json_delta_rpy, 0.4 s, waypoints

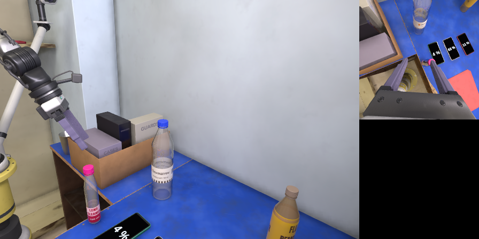R 331 -32 241, 45 9 -89, 30 -95 5, 62. Camera 566 -595 518, 5 94 -35, 100 -4 4

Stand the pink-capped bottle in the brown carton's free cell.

{"arm": {"position": {"x": -5.1, "y": -53.2, "z": -23.0}, "rotation": {"roll": 4.5, "pitch": -5.6, "yaw": -8.1}}}
